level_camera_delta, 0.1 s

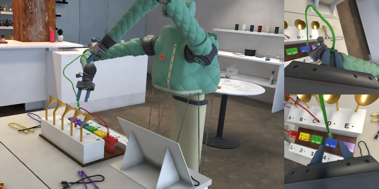R -352 542 1909, -14 85 -51, -92 8 38, 50. L -324 295 1963, -68 72 9, -25 -35 90, 12. Base. Camera 780, 2 25 97, 100 -6 0

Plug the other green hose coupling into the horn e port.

R492512482503500498500 L500500500500500500488 B500500500
